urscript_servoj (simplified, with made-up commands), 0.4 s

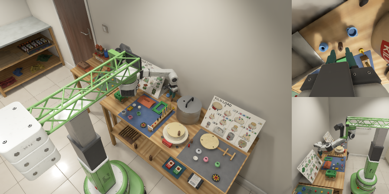R joints -41 69 98 75 -71 -78 -23, 849 -22 881, 0 0 -100, -26 -97 0, 33. Torso joints 526. Base. Camera -354 -835 2305, 51 49 -71, 67 -74 -4
servoj([-0.7108, 1.2000, 1.7056, 1.3087, -1.2403, -1.3560, -0.4001])
rq_move(166)
set_torso([0.526])
set_base([0.000, 0.000, 0.0000])

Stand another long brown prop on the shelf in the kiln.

servoj([-0.6975, 1.1487, 1.7155, 1.2445, -1.2091, -1.3144, -0.3690])
set_base([0.000, 0.000, -0.0001])
